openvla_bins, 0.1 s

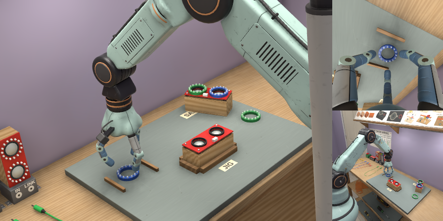R -97 119 1263, 7 87 50, -59 -37 72, 60, tips 0 -38 147, 33 19 147, -33 19 147. Base. Camera 1628, -8 -87 -48

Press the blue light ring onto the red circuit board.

128 129 128 128 128 128 109 128 128 128 128 128 128 128 128 128 128 128 128
